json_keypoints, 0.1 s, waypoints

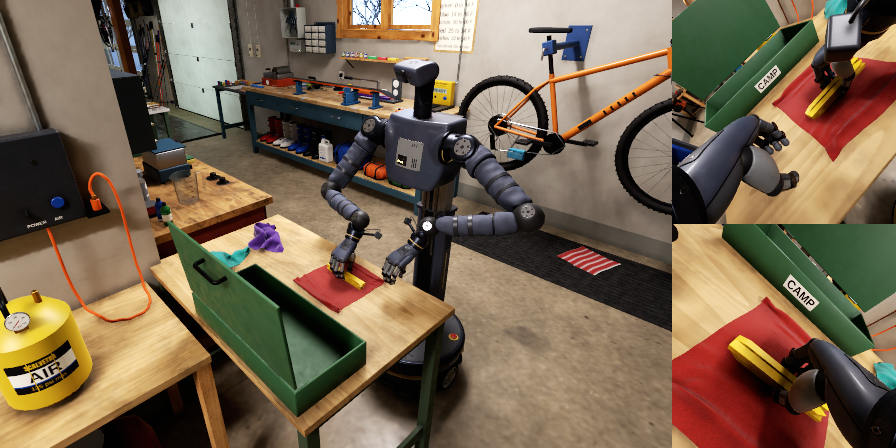R 477 1 18, 5 1 -100, 99 11 5, 21, tips 16 30 124, 21 67 126, 4 66 125, -13 65 121, -28 63 110. L 412 189 73, 3 -8 -100, -95 31 -6, 41, tips 15 -19 125, 21 -74 126, 4 -75 126, -13 -75 122, -28 -77 109. Base. Camera 1371 953 926, -59 -66 -46, -74 68 -2
{"right": {"points": [471.2, -0.4, 138.0, 456.3, -1.8, 17.2, 497.2, 2.8, 19.1], "thumb": [15.8, 30.4, 123.8], "index": [21.3, 67.2, 125.5], "middle": [3.8, 65.9, 125.4], "ring": [-12.8, 64.6, 121.4], "little": [-28.0, 63.3, 109.6]}, "left": {"points": [407.7, 198.7, 192.2, 382.9, 198.0, 70.9, 440.7, 179.3, 74.5], "thumb": [14.8, -18.7, 124.5], "index": [21.0, -74.4, 125.9], "middle": [3.8, -74.6, 125.7], "ring": [-12.7, -75.3, 121.9], "little": [-27.9, -77.0, 109.2]}, "base": [0.0, 0.0, 0.000]}

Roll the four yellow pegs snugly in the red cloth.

{"right": {"points": [473.2, 1.2, 135.2, 465.3, 0.1, 14.7, 491.5, 3.0, 15.9], "thumb": [16.7, 42.5, 120.6], "index": [20.7, 59.3, 123.4], "middle": [3.9, 62.6, 124.4], "ring": [-12.6, 64.0, 121.8], "little": [-27.9, 63.9, 109.6]}, "left": {"points": [407.6, 198.7, 192.3, 382.9, 197.9, 71.0, 440.6, 179.3, 74.6], "thumb": [14.9, -18.2, 124.5], "index": [20.9, -73.7, 125.8], "middle": [3.8, -74.7, 125.7], "ring": [-12.6, -75.9, 121.8], "little": [-27.9, -77.2, 109.2]}}
